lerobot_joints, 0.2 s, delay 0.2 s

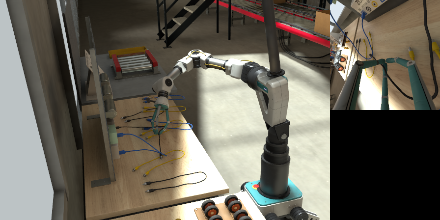R joints 111 58 -111 97 -55 35 -43, 675 -88 62, 35 65 -67, -32 -59 -74, 3, tips 0 -5 200, 8 5 199, -7 4 200. Torso joints 211. Base. Camera 963 1562 986, -18 -88 -43, -97 23 -7
{"j1.pos": 110.6, "j2.pos": 57.6, "j3.pos": -111.2, "j4.pos": 96.9, "j5.pos": -55.3, "j6.pos": 35.5, "j7.pos": -42.6, "grip.pos": 2, "thumb_x.pos": 0.0, "thumb_y.pos": -5.2, "thumb_z.pos": 199.9, "index_x.pos": 8.2, "index_y.pos": 5.1, "index_z.pos": 199.3, "middle_x.pos": -7.4, "middle_y.pos": 4.1, "middle_z.pos": 199.9, "t1.pos": 210.6, "forward.pos": 0.0, "left.pos": 0.0, "turn_left.pos": 0.0}

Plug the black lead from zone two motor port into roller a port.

{"j1.pos": 113.3, "j2.pos": 51.9, "j3.pos": -111.7, "j4.pos": 96.1, "j5.pos": -57.3, "j6.pos": 34.4, "j7.pos": -35.8, "grip.pos": 0, "thumb_x.pos": 0.0, "thumb_y.pos": 1.6, "thumb_z.pos": 199.3, "index_x.pos": 2.2, "index_y.pos": 1.3, "index_z.pos": 199.8, "middle_x.pos": 0.4, "middle_y.pos": -0.2, "middle_z.pos": 199.7, "t1.pos": 210.6, "forward.pos": -0.1, "left.pos": 0.0, "turn_left.pos": 0.0}
